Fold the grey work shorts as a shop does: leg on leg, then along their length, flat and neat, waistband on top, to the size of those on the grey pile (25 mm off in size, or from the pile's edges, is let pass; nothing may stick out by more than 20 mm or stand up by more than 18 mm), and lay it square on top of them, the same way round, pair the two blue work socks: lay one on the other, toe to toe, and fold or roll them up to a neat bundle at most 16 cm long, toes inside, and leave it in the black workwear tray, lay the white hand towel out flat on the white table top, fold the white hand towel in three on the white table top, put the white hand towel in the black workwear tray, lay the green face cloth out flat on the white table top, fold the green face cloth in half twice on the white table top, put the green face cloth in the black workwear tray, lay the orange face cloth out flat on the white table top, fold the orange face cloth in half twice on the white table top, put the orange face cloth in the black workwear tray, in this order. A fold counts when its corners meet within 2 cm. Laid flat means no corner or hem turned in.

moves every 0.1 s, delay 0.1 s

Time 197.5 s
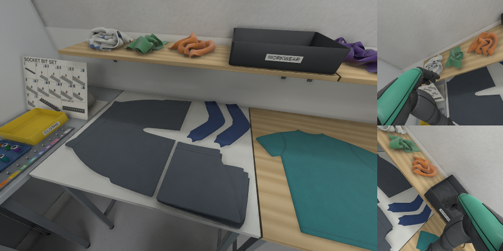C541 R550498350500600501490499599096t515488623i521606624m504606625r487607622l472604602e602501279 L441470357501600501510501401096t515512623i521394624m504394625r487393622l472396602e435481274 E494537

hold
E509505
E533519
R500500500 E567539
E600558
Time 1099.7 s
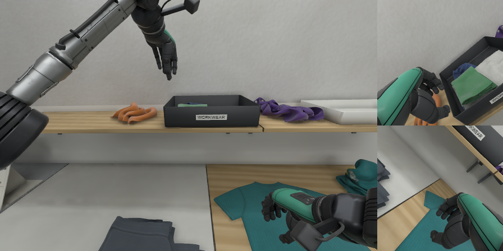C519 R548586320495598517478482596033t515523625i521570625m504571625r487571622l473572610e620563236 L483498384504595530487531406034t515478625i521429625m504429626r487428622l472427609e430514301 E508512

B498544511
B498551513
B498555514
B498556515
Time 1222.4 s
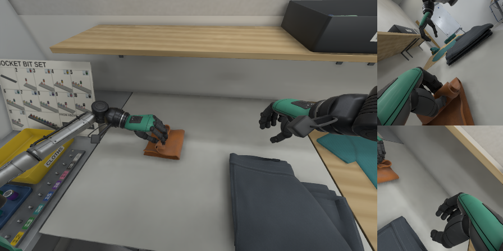C545 R552577325497599517478483596030t515524625i521569625m504569626r487570621l472572609e624539237 L469611344548587498413548509003t517458622i521439626m504439625r488445622l473443609e392572275 E508538

L493501501500501500500
L493502501
L494503501500501499500
L495505500
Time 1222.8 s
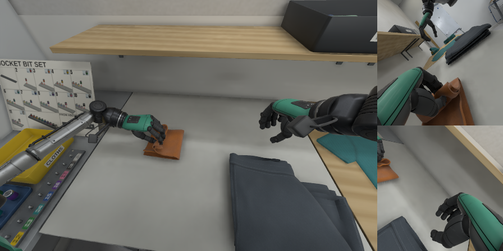C545 R552577325497599517478483596030t515524625i521569625m504569626r487570621l472572609e624539237 L466611345548588498413548509003t517458622i521439626m504439625r488445622l473443609e392572275 E508538

L495506500500501499500
L495506501
L497504501499500499500
L499501500
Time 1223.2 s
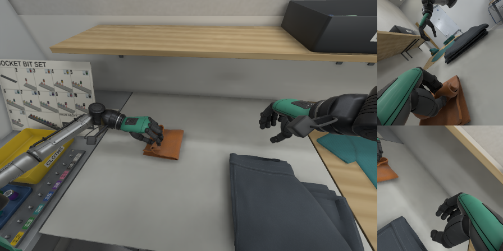C545 R552577325497599517478483596030t515524625i521569625m504569626r487570621l472572609e624539237 L464614345550587497414550510003t517458622i521439626m504439625r488445622l473443609e393573275 E508538

L500500500500500500500
hold
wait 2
L499500499501500500500t500489495i499511496m500505498r500499500l500498500
Lt499502500i499503498m500501499r500494500l499494500
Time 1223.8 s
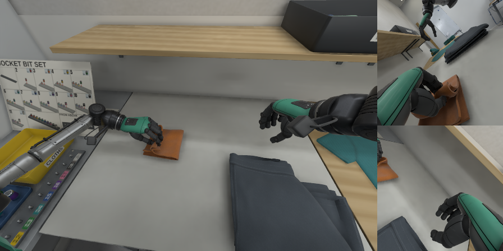C545 R552577325497599517478483596030t515524625i521569625m504569626r487570621l472572609e624539237 L464614345550587497414550510003t517458622i521439626m504439625r488445622l473443609e393573275 E508538

L498501500t499510502i500499500m500499500r500493499l500493500
L497501501t499515502i500494500m500494500r500492499l500490500
L496500501t499511502i500496500m501497500r500496500l500496500
L494500501t499511501i500493500m500493500r500493500l500494500
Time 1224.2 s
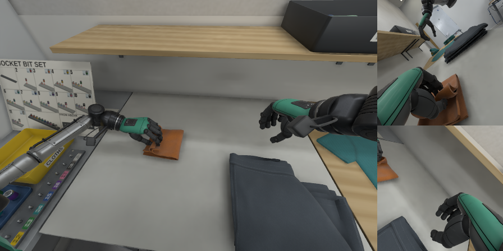C545 R552577325497599517478483596030t515524625i521569625m504569626r487570621l472572609e624539237 L463615345550587498414550510013t516466624i521438625m504438625r488438621l473436609e393573275 E508538

L491500502t500505500i500496500m500496500l500496500
L488500502t500502500
L487499502e497494501
L487499502
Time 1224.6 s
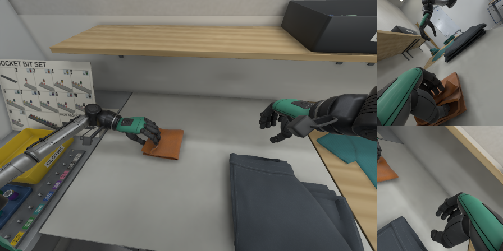C545 R552577325497599517478483596030t515524625i521569625m504569626r487570621l472572609e624539237 L459615346550587498414550510029t515475624i521432625m504431625r488432621l472430609e392573275 E508538

L486499502
L486500502
L487498502
L489493502500500503500
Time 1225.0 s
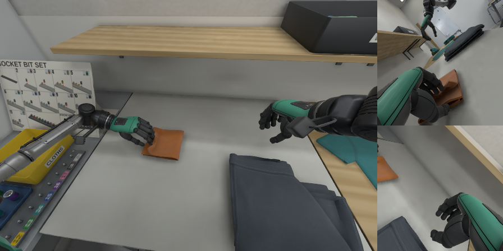C545 R552578325497599517478483596030t515524625i521569625m504569626r487570621l472572609e624539237 L453615347550586498414550510029t515475625i521431625m504431625r488431621l472429609e391571275 E508538

L492487501501500506500
L496480500501500509500
L499475500501500511500t500501500i500499500m500499500r500499500l500499500
L504472500501500513500
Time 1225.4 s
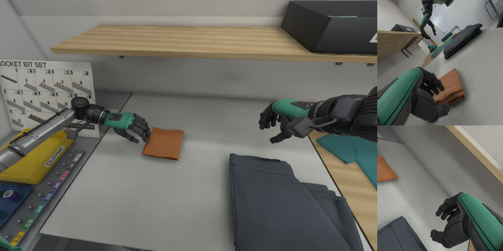C545 R552577325497599517478483596030t515524625i521569625m504569626r487570621l472572609e624539237 L449610348543590499410543511029t515475625i521431625m504431625r488431621l472429609e388568275 E508538

L507474500501499512500
L505484499501499508500
hold
hold
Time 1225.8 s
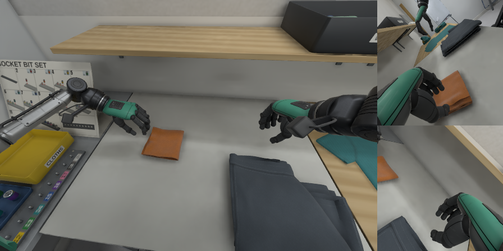C545 R552577325497599517478483596030t515524625i521569625m504569626r487570621l472572609e624539237 L450600348528596500404527510030t515476624i521431625m504430625r488430621l472429609e386562276 E508538

hold
L511500500501500504500t500502500i500498500m500498500r500498500l500498500
L523500500501501508500t500503500r500497500l500497500
L528500501501501509500t500504500i500497500m500497500r500496500l500496500e509499514
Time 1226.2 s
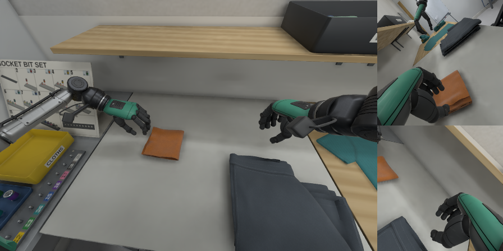C545 R552577325497599517477483596030t515524625i521569625m504569626r487570621l472572609e624539237 L452600348525597501404525510031t515476624i521430625m504430625r488430621l472428609e387562276 E508538

L528500501502500509500t500502500
L528500500502500509500t500504500i500496500m500496500r500496500l500496500
L527501499502500510500t500502500i500498500m500498500r500498500l500498500
L527506500502500510500t500503500i500497500m500497500r500498500l500498500
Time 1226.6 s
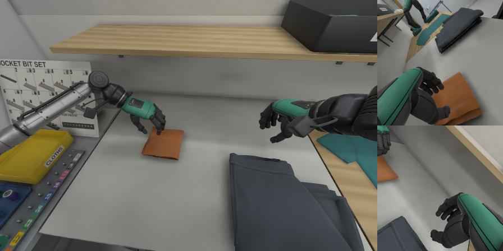C545 R552577325497599517478483596030t515524625i521569625m504569626r487570621l472572609e624539237 L464600348511599502401511512038t515479624i521427625m504427625r488426621l472424609e391562282 E508538

L528511500502500509500r500498500l500498500
L528514500502500509500t500502500i500498500m500498500
L527514500502500509500t500502500r500498500l500498500
L527514500502500509500i500499500m500499500
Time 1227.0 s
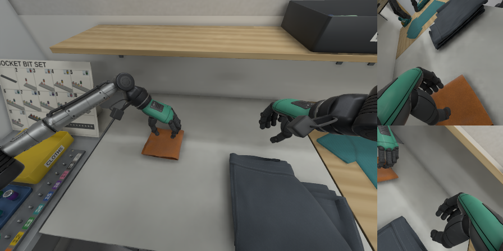C545 R552577325497599517478483596030t515524625i521569625m504569626r487570621l472572609e624539237 L475605348496600505401496512043t515482624i521424625m504424625r488423621l472421609e399564289 E508538

L525513500502500508500
L516507500502500505500
hold
hold
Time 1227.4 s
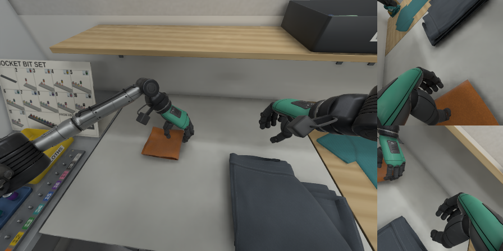C545 R552577325497599517478483596030t515524625i521569625m504569626r487570621l472572609e623539237 L485610348485599507402484511045t515483624i521423625m504423625r488422621l472420609e407565294 E508538

L499500500
hold
L500504500
L500509500
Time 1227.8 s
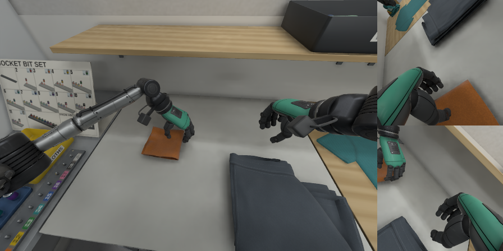C545 R552577325497599517477483596030t515524625i521569625m504569626r487570621l472572609e624539237 L485610348485599507402484511046t515484624i521423625m504423625r488422621l472420609e408565295 E508538

L500511500
L500511500
L500510500500500501500
L500509500
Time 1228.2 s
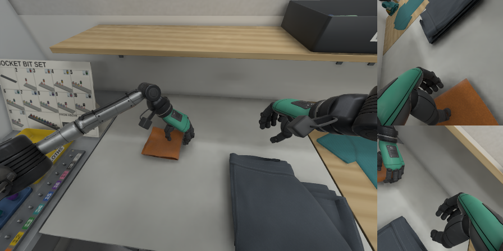C545 R552577325497599517478483596030t515524625i521569625m504569626r487570621l472572609e624539237 L485614348485599507402484511046t515484624i521423625m504423625r488422621l472420609e408567294 E508538

L500506499
hold
hold
hold
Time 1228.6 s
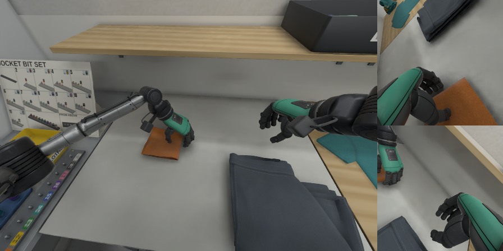C545 R552577325497599517478483596030t515524625i521569625m504569626r487570621l472572609e624539237 L485617348484598507402483511046t514484624i521423625m504423625r488422621l472420609e408568294 E508538

L500500500t501500500
L499502500
L499503500
L499503500
L500502500
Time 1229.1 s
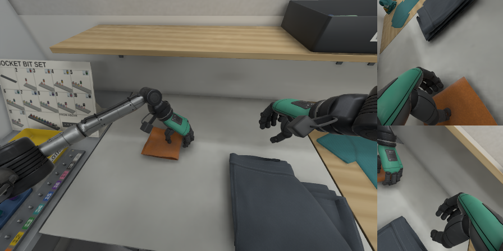C545 R552577325497599517478483596030t515524625i521569625m504569626r487570621l472572609e624539237 L484618348484598507402483511045t515483624i521423625m504423625r488422621l472420609e408568293 E508538

L500502500
L499502500
L499502500
Lt501501500
L499502500
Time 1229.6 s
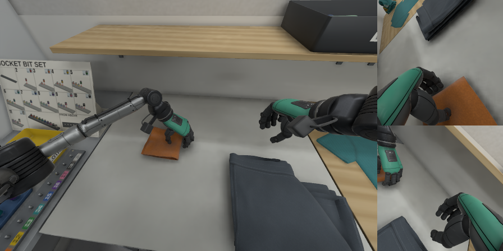C545 R552577325497599517478483596030t515524625i521569625m504569626r487570621l472572609e624539237 L484619348484598507402483511045t515484624i521423625m504423625r488422621l472420609e408568294 E508538

hold
hold
L499503500
Li500499500
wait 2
L498502500t500498500i500501500r500505500l500505500
L497502501499499500500t501491499i500504500m500502500r500506500l500506500
L496502501t501485498i500508499m500504499
L496502500500500501500t502477495i499512498m500507498r500503500l500503500
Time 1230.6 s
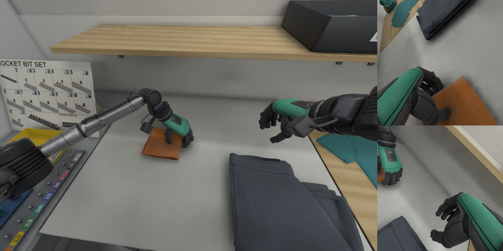C545 R552577325497599517478483596030t515524625i521569625m504569626r487570621l472572609e624539237 L484619349484599507402484511041t515480624i521425625m504424625r488427621l472425609e408568293 E508538

L498501500500500502500t502476494i499512498m500508499r500503500l500503500
L498502500500500502500t502480494i500510498m500507499r500505500l500504500
L498502500500500502500t501486496i500509498m500507499r500506500l500505500
L498501500500500502500i500509498m500506499r500506500l500506500
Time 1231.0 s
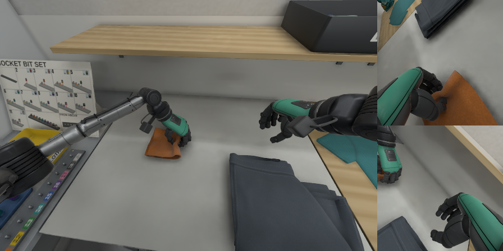C545 R552577325497599517478483596030t515524625i521569625m504569626r487570621l472572609e624539237 L482619349482598507402481511013t516461620i521435624m504432624r488431621l472429609e408568293 E508538

L498501500t501490497i500509498m501506499
L497502500t501489496i500510498m501506499r500504500l500504500
L496501500r500503500l500503500
L496501500t500488496i500511497m500506499r500503500l500503500
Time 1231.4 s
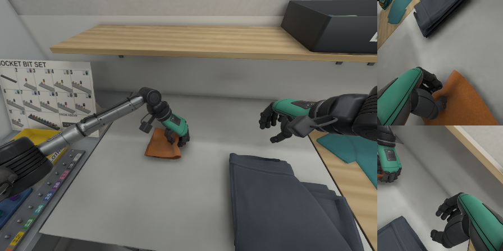C545 R552577325497599517478483596030t515524625i521569625m504569626r487570621l472572609e624539237 L481619349480598507403480511009t517460620i521437624m504435624r488436622l472435609e408568294 E508538

L496502500m500506499r500503500l500503500
L495502500t500487496i500511497r500503500
L495501500t500487495i499512496m500506498r500503500l501502500
L495501500i499513496m500507498
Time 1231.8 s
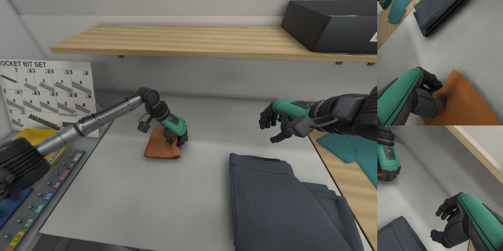C545 R552577325497599517478483596030t515524625i521569625m504569626r487570621l472572609e624539237 L480619349480598507403480511007t518459621i521437625m504436625r487439622l472438609e407567293 E508538

L495502500t500487495r500503500l500502500
L496502500
L497502500t500486495i500514496
Lt500486494
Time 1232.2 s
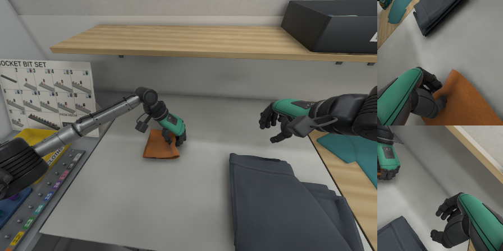C545 R552577325497599517478483596030t515524625i521569625m504569626r487570621l472572609e624539237 L479619349480598507403480511007t518459621i520437625m504437625r487441622l472440609e406567293 E508538

Lm500507497l500501500
Lt500485494r500502499
Li500514495
hold
Lm501508498r500502500l500501500
L499498500500500499500
L497493500500500498500i499515495
L495490500500500497500t500484494
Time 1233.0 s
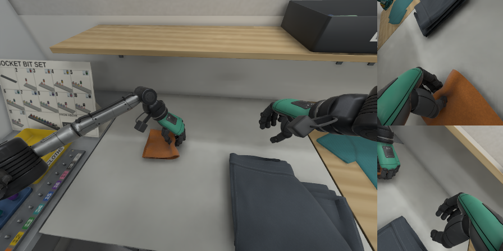C545 R552577325497599517478483596030t515524625i521569625m504569626r487570621l472572609e624539237 L479618349481598507402481511006t518459621i522437625m504438626r487443622l472442609e406567293 E508538

L495488500499500496500i499515495
L496487501499500496500t500484493m500508497r500502500l500501500
L497486501500500496500t500484493i499516495
L497486501500500496500
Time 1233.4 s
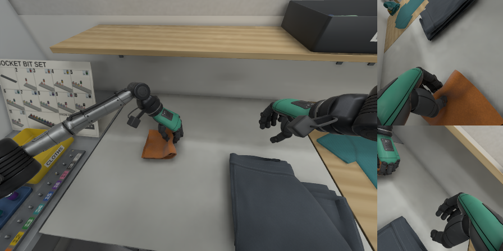C545 R552577325497599517478483596030t515524625i521569625m504569626r487570621l472572609e624539237 L477613349487599507402486511005t518458622i521437626m504439626r487444622l472442609e403566291 E508538

L497487500499500496500
L497490500t500483493i499517495l500501500
L499495500500501499500i499517494r500501499
Lm501508496
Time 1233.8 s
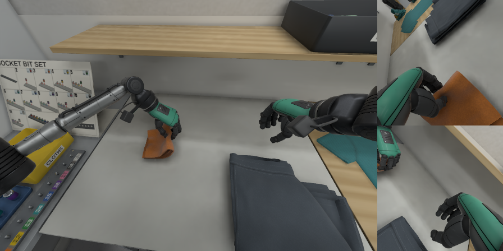C545 R552577325497599517478483596030t515524625i521569625m504569626r487570621l472572609e624539237 L476608349491599506401490511005t518459622i521438626m504439626r487445622l472443609e402565291 E508538

Lt500482492m501509496r500502500l500501500
Li500517494
L496494500500499498500
L489484500499498495500
L484478500498498492500
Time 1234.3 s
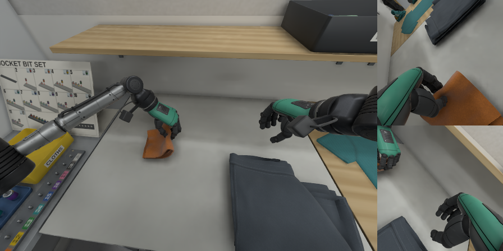C545 R552577325497599517478483596030t515524625i521569625m504569626r487570621l472572609e624539237 L475607349492600506401492511005t518459622i521438626m504440626r487446622l472444609e401565290 E508538

L484477499498498492500
L484477499498498492500
L483476500498498492500
L486476499498496493500
